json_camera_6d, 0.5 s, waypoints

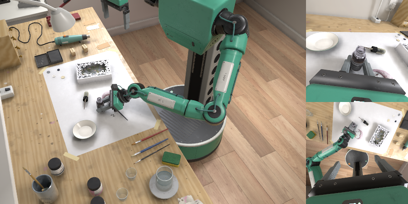R -151 -336 1213, 0 66 75, -75 -50 44, 110. L -261 23 1440, -88 37 29, -9 -74 66, 35. Camera 1915, 0 -66 -75
{"right": {"position": [-0.151, -0.336, 1.213], "rotation": [-0.665, 0.559, -0.495, -0.747, -0.498, 0.441], "gripper": 0.110}, "left": {"position": [-0.261, 0.023, 1.440], "rotation": [-0.457, -0.558, -0.693, -0.093, -0.744, 0.661], "gripper": 0.035}}

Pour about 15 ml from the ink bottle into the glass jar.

{"right": {"position": [-0.151, -0.336, 1.213], "rotation": [-0.665, 0.558, -0.496, -0.747, -0.498, 0.441], "gripper": 0.110}, "left": {"position": [-0.241, 0.007, 1.381], "rotation": [-0.452, -0.512, -0.731, -0.167, -0.756, 0.633], "gripper": 0.032}}
